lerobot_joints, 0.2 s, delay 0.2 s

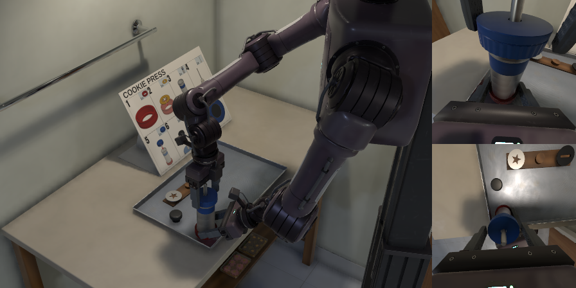R joints 48 19 -75 83 -83 -39 173, 405 -38 140, 0 0 -100, -44 -90 0, 76. L joints 21 4 -111 55 58 -42 -118, 402 -37 26, 85 -11 -52, -12 -99 1, 62. Torso joints 916. Base. Camera 183 1030 1082, 15 -80 -58, -98 -18 0
{"right_j1.pos": 48.2, "right_j2.pos": 18.7, "right_j3.pos": -75.3, "right_j4.pos": 83.2, "right_j5.pos": -83.2, "right_j6.pos": -39.0, "right_j7.pos": 173.2, "right_grip.pos": 69, "left_j1.pos": 21.2, "left_j2.pos": 4.5, "left_j3.pos": -111.0, "left_j4.pos": 55.0, "left_j5.pos": 57.9, "left_j6.pos": -42.0, "left_j7.pos": -118.3, "left_grip.pos": 56, "t1.pos": 916.1, "forward.pos": 0.0, "left.pos": 0.0, "turn_left.pos": 0.0}

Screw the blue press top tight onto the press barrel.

{"right_j1.pos": 54.3, "right_j2.pos": 19.4, "right_j3.pos": -83.7, "right_j4.pos": 84.5, "right_j5.pos": -79.3, "right_j6.pos": -32.9, "right_j7.pos": 162.1, "right_grip.pos": 69, "left_j1.pos": 21.2, "left_j2.pos": 4.4, "left_j3.pos": -111.0, "left_j4.pos": 54.9, "left_j5.pos": 57.9, "left_j6.pos": -42.1, "left_j7.pos": -118.5, "left_grip.pos": 47, "t1.pos": 915.6, "forward.pos": 0.0, "left.pos": 0.0, "turn_left.pos": 0.0}
